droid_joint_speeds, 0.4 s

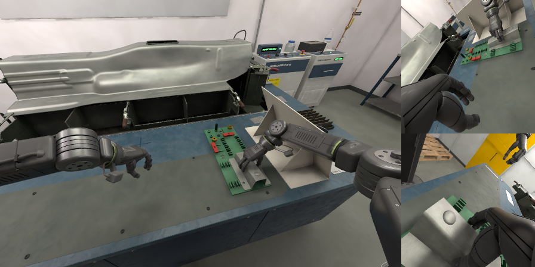R joints 81 40 -102 63 131 -70 -96, 549 -215 793, 0 0 -100, -25 97 0, 57, tips 13 4 104, 20 75 105, 5 74 105, -9 34 55, -18 32 50. L joints 106 71 -108 136 68 -55 43, 425 183 937, 0 0 -100, -87 50 0, 24, tips 12 -21 104, 19 -58 106, 6 -58 106, -8 -33 55, -18 -32 50. Torso joints 652. Base. Head 0 40. Camera 139 0 1332, 76 0 -65, 0 -100 0

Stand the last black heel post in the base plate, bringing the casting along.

[0.00, 0.00, 0.00, 0.00, 0.00, 0.00, 0.00, 0.57, 0.008, 0.104, -0.030, -0.005, -0.055, -0.008, -0.001, -0.051, -0.015, 0.000, 0.000, -0.003, -0.001, 0.000, -0.005, 0.00, 0.00, 0.00, 0.00, 0.00, 0.00, 0.00, 0.70, 0.000, 0.000, 0.000, 0.000, 0.000, 0.000, 0.000, 0.000, 0.000, 0.000, 0.000, 0.000, 0.000, 0.000, 0.000, 0.000, 0.000, 0.000, 0.000, 0.00, 0.00]
